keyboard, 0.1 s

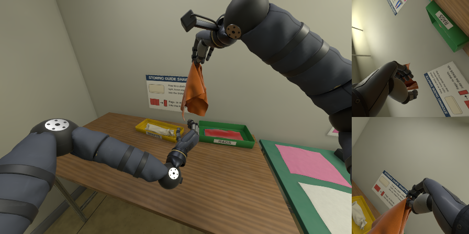R 76 24 482, -14 79 60, -12 -62 78, 0, tips 17 45 122, 21 58 126, 4 54 124, -13 52 122, -27 53 110. L 39 293 443, -23 -13 97, -96 22 -19, 34, tips 15 -22 124, 21 -71 125, 4 -71 125, -12 -72 122, -28 -74 109. Base. Head -3 28. Camera 1395, 0 47 88, 100 0 0

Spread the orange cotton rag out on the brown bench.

L> d3 r2 w2 i3 e1 j1 x1
